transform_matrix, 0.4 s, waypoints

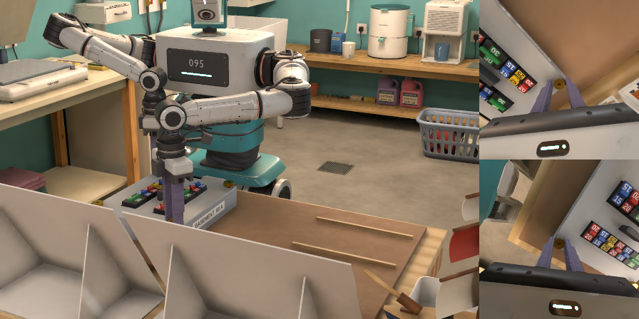R 288 -50 83, 0 0 -100, 91 41 0, 26. L 556 177 81, 0 0 -100, 54 84 0, 34. Base. Camera 1746 979 749, -83 -44 -34, -46 89 -1
right matrix: -0.406 0.914 -0.001 0.288 0.914 0.406 0.001 -0.050 0.001 -0.001 -1.000 0.083; gripper: 0.026
left matrix: -0.840 0.542 0.001 0.556 0.542 0.840 -0.001 0.177 -0.001 0.000 -1.000 0.081; gripper: 0.034
base: 0.000 0.000 0.000

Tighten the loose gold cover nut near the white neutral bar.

right matrix: -0.411 0.911 -0.001 0.288 0.911 0.411 0.001 -0.050 0.002 0.000 -1.000 0.082; gripper: 0.041
left matrix: -0.840 0.542 0.002 0.556 0.542 0.840 -0.001 0.177 -0.002 0.001 -1.000 0.082
